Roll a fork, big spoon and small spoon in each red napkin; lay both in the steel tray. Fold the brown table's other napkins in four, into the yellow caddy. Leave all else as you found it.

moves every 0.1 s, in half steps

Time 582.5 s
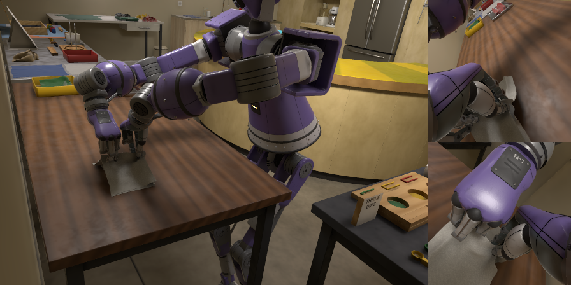C523 R435610473500600500558500418000t515537625i524548625m506549625r490543556e446567558 L452610483500600500558500419000t514462625i524448625m507447625r490457556e525535431

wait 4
R498492499 L498490499
R498480499 L498480499500502500500
R496470498 L496470498
R494466499500502500500 L496466498500502500500
R492462498 L495462497500502500500
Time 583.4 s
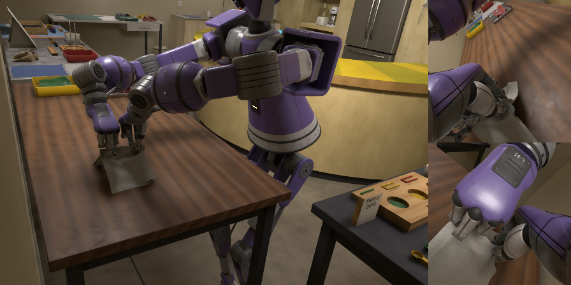C523 R435606473500600500558500418000t515537625i524548625m506549625r490543556e445565558 L451605483500600500557500418000t514462625i524448625m507447625r490457556e525533431

R492462498501502498500 L495464497500502500500
R492462498500502500500 L495464497500502500500e499480502
R492464498500504500500 L495464497500504500500
R492464498 L492462498
R492462498500502500500 L490462497500502500500
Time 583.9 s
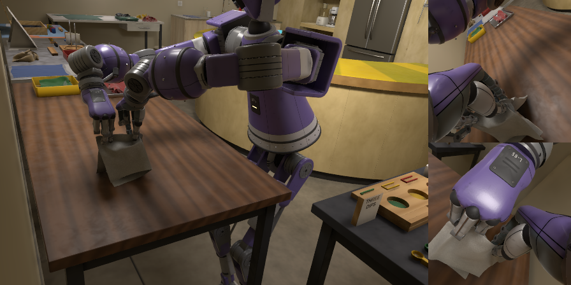C523 R432594472500600500555500417000t515537625i524548625m506549625r490543556e444560556 L449594482500600500555500416000t514462625i524448625m507447625r490457556e526529431

R492462498500504500500 L491464495501502498500
R489462499e495472497 L492464498501504498500
R491474500 L492472498
R494482499 L495482497
R498494499502502501500 L498494499
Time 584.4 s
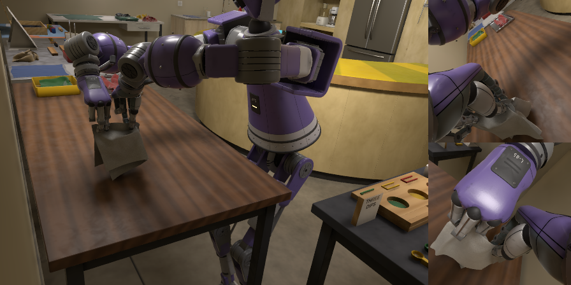C523 R430586472500600500554500416000t515537625i524548625m506549625r490543556e443555555 L447586482501600500553500415000t514462625i524448625m507447625r490457556e525526432

hold
R500500500500500500500 L500500500
hold
hold
hold
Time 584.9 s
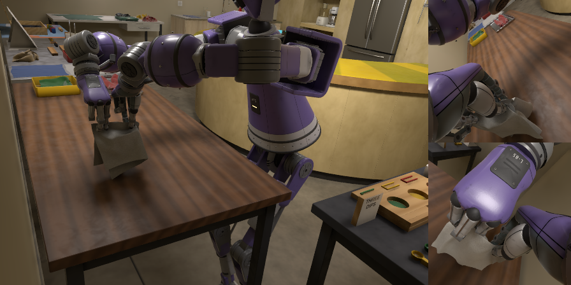C523 R430586472500600500553500415000t515537625i524548625m506549625r490543556e443554555 L447586482501600500553500415000t514462625i524448625m507447625r490457556e525526432

hold
hold
hold
B500499500
B500498500
B500496500
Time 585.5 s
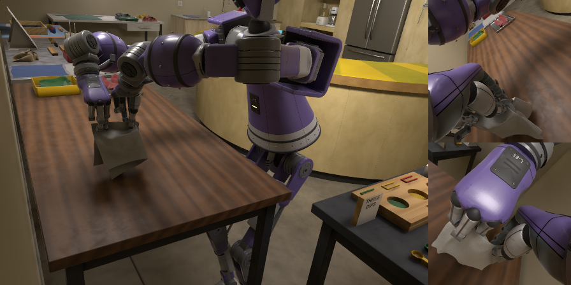C523 R430586472500600500553500415000t515537625i524548625m506549625r490543556e443554555 L447586482501600500553500415000t514462625i524448625m507447625r490457556e524526433

B500493500
B500491500
B500490500
B500488500
B500486500
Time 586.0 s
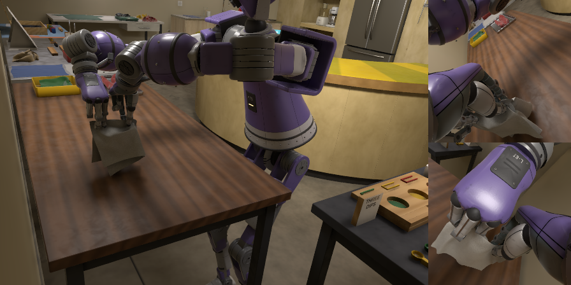C523 R427586476500600500553500415000t515537625i524548625m506549625r490543556e440554560 L444586486501600500553500415000t514462625i524448625m507447625r490457556e522526437

B500484500
B500482500
B500481500
B500479500
B499477500
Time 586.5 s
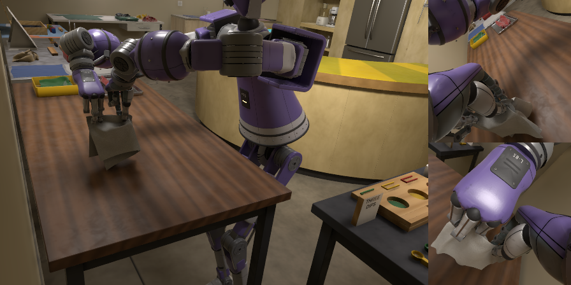C523 R422586485500600500553500415000t515537625i524548625m506549625r490543556e435554568 L439586495501600500553500415000t514462625i524448625m507447625r490457556e517526445

B499476500
B500474500
B500473500
B500471500
B500470500
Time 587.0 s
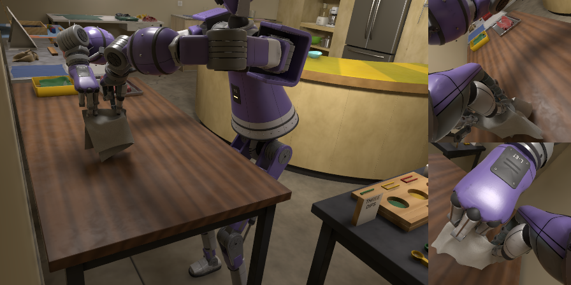C523 R414586498500600500553500415000t515537625i524548625m506549625r490543556e428554580 L431586508501600500553500415000t514462625i524448625m507447625r490457556e509526458

B500468500
B500467500
B500466500
B499465500
B499464500
